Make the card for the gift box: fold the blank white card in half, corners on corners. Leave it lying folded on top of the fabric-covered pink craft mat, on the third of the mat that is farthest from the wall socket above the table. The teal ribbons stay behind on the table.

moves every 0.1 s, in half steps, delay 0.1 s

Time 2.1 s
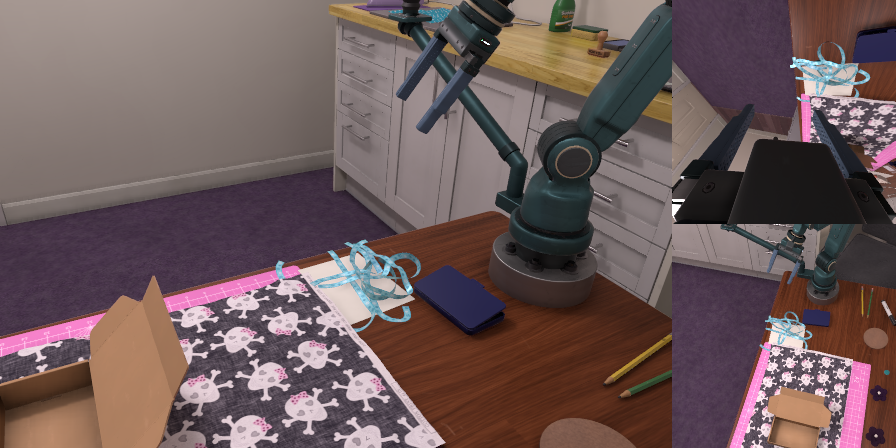C529 R528562441450586509523524406080

hold
R498502498500496500500
R496504496502490502500
R489508493504480502500
R485512492506468503500
R479514490511458505500
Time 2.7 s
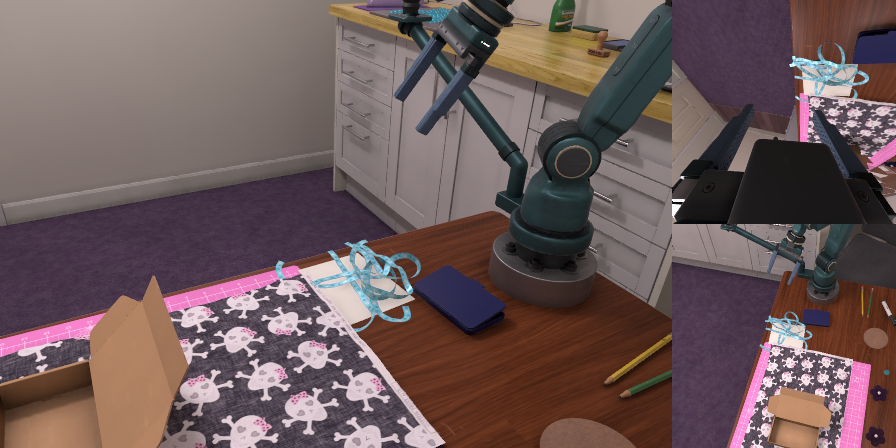C529 R527563441449586507529525408080

R475516489513452507500
R473516491515448506500
R471518493517448506500
R469518495517448508500
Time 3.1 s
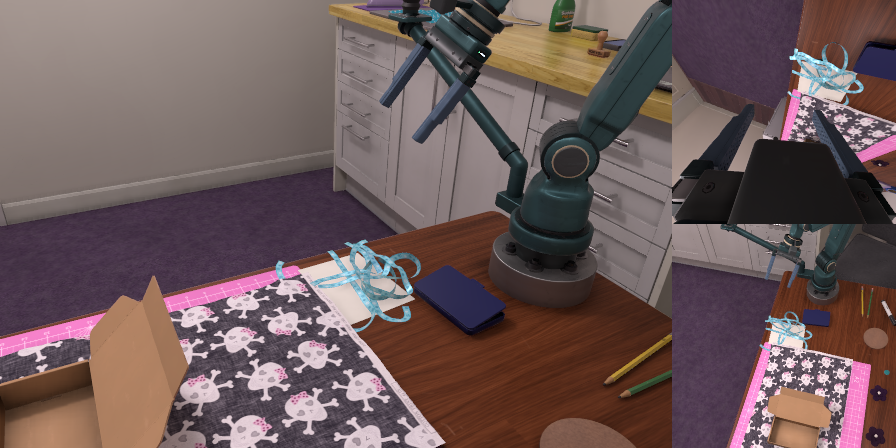C529 R523565439445584499551532420080

R470520497519448508500
R470520499519448508500
R470522499519446508500
R470524501519446510500
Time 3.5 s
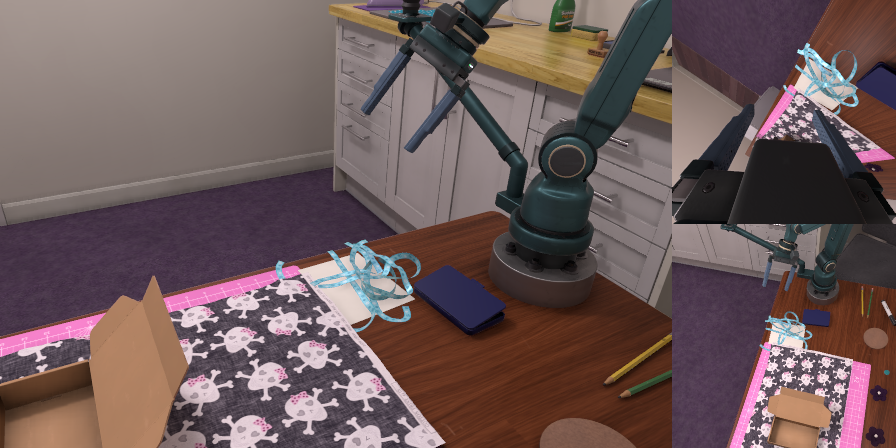C529 R518569439443582491570542442080

R470526501521446510500
R468526503521444512500
R468528503521444512500
R468532503521442512500
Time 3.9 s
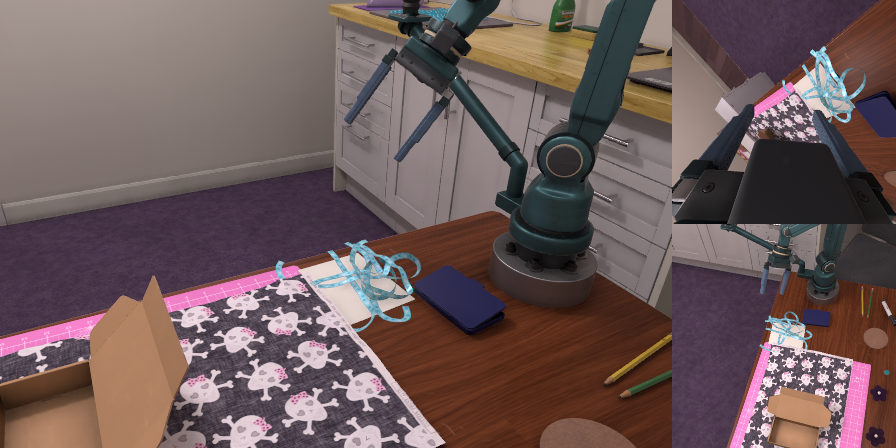C529 R512573439443580481582552474080

R468534503522442514500
R468536501520440514500
R466538502520438516500
R466542500520436518500
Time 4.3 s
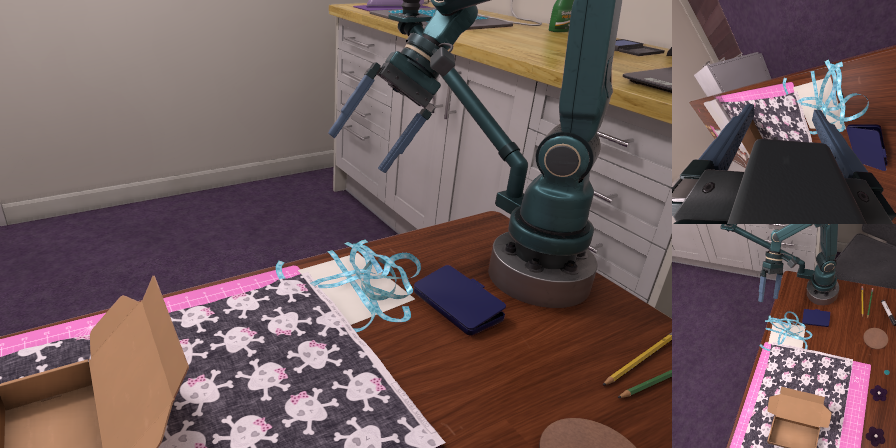C529 R508578439445579473581558503080

R468546499520434520500
R468550497520432520500
R469554495518428522500
R469558491519426524500
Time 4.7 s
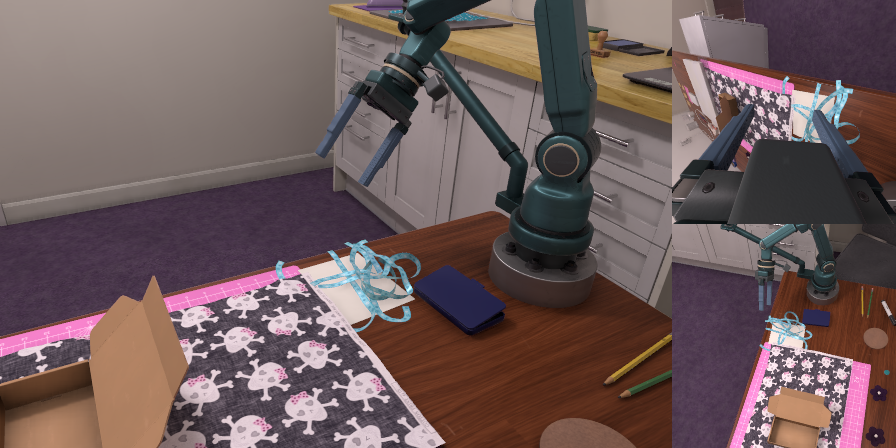C529 R502587439450577460564564542080

R471562489519422528500
R472568485519418530500
R474574483520416532500
R478578480518412532500
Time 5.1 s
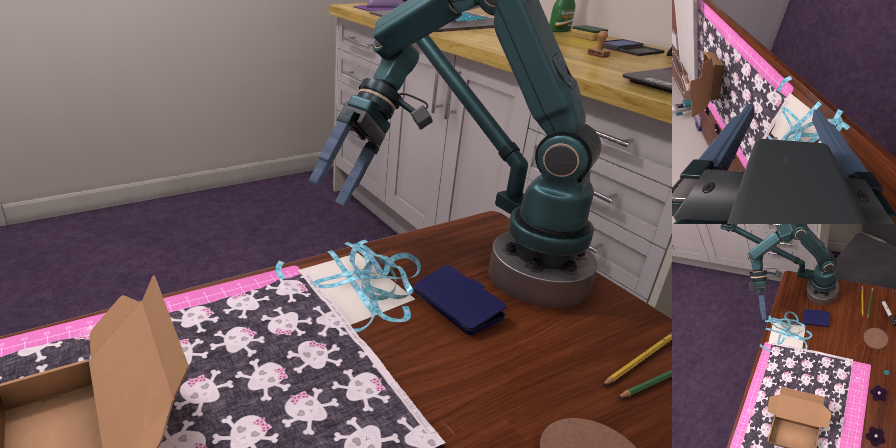C529 R497596437458575448534566567080

R482580478518412534500
R484580480520412532500
R488578481521416530500
R488566485519428524500
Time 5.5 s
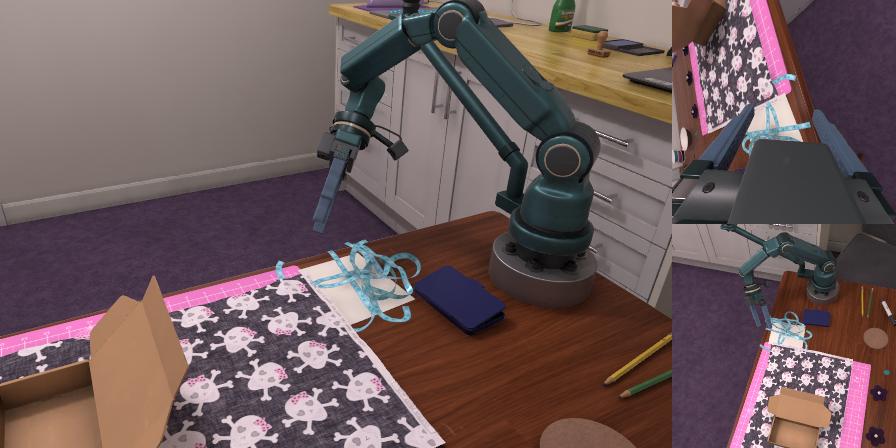C529 R494609434473574438486560579080

R491550491516444518500
R495530494511464513500
R498516498
hold
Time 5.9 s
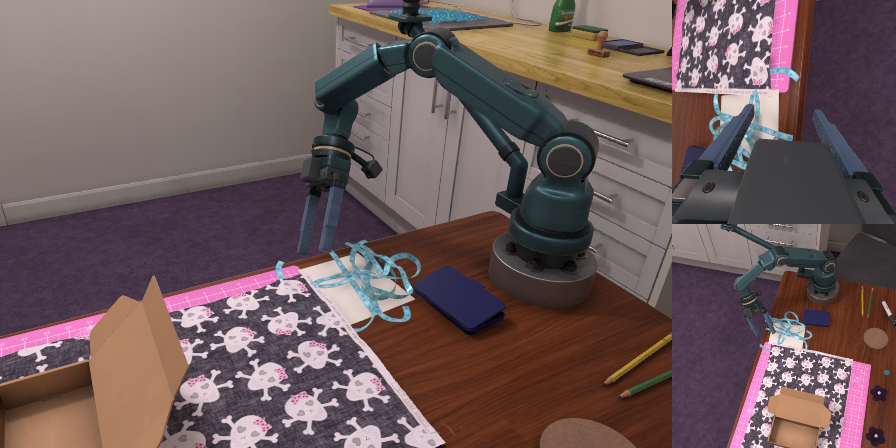C529 R493617432484577438455550574080

hold
R500500500500500500500
R500500500
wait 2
R500506498
R502510498
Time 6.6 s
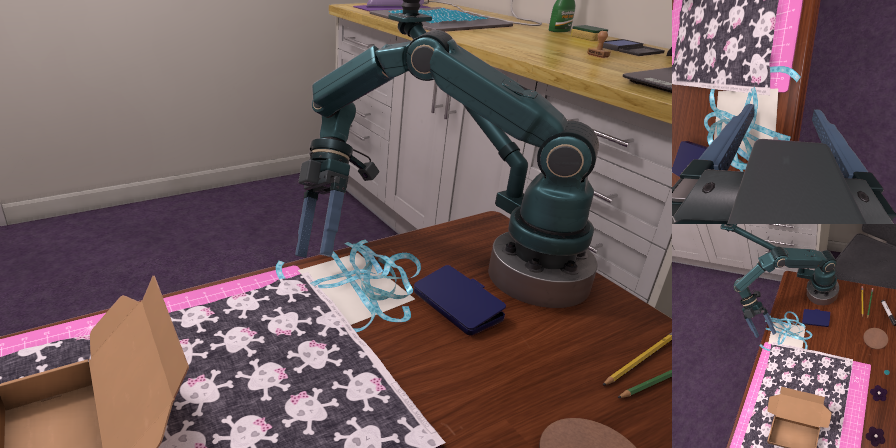C529 R493618432485577438455550574080

R502514496
R502514496
R501514494
R501514494
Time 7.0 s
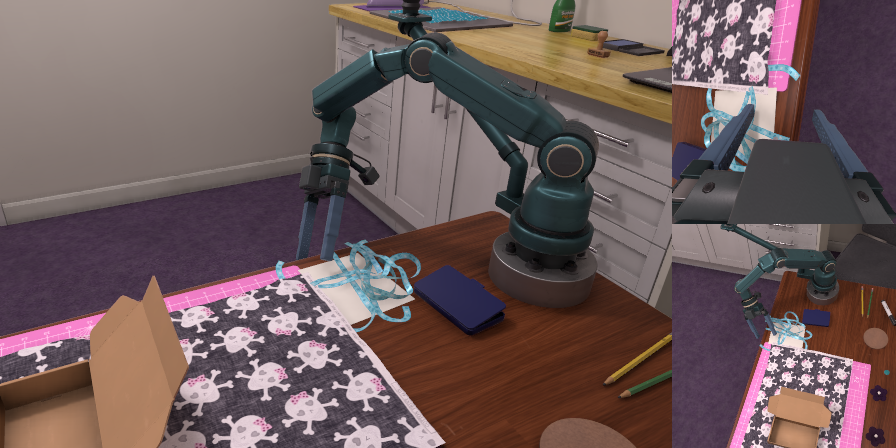C529 R493620431484577438455550574080

R503514494
R502514496
R502514496
R502516498
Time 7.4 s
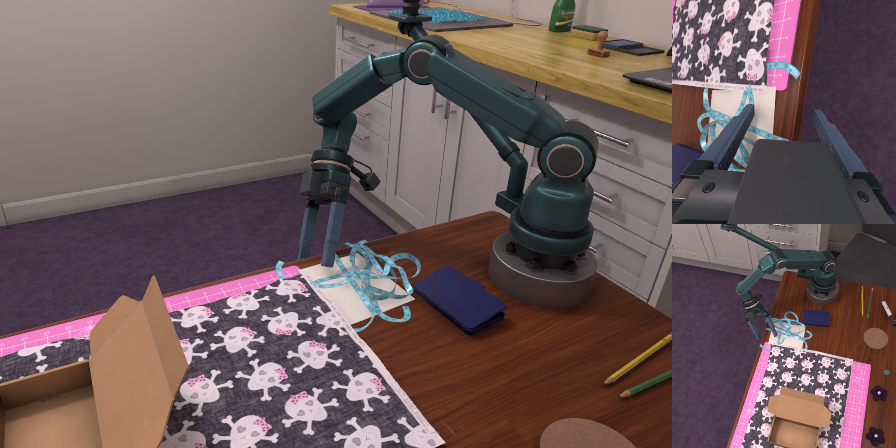C529 R493622430484577438455550574080

R500516500
R500516500
R500514500
R500500500
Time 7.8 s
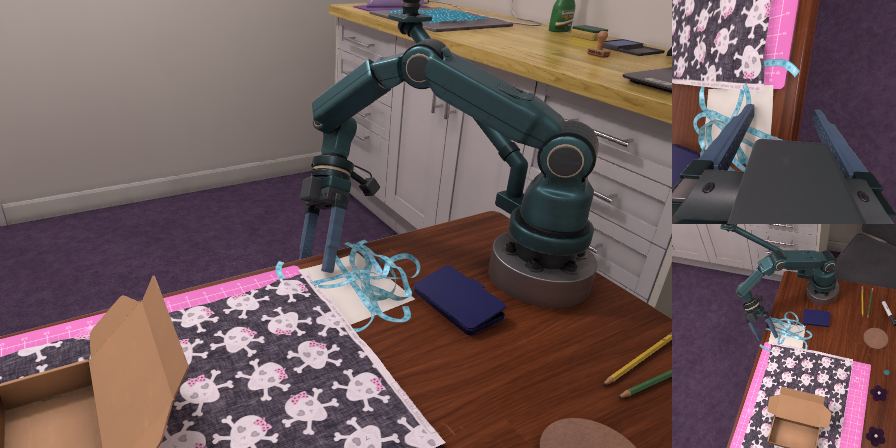C529 R494624430485577438455551573080

hold
hold
hold
hold
